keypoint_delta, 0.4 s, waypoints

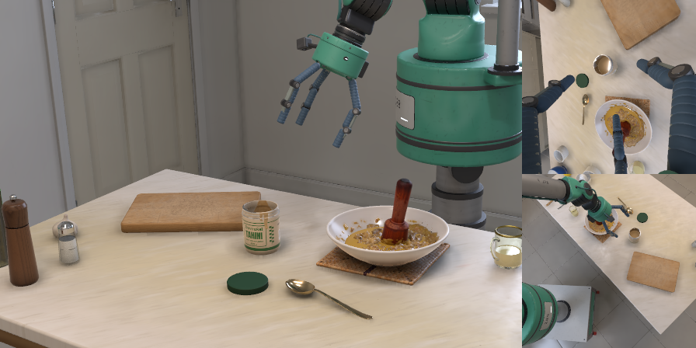R 68 488 1706, -45 88 -13, -14 7 99, 128. Camera 726, -1 32 95, 100 4 0

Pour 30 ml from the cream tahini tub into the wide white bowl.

R429564474486491497544524495
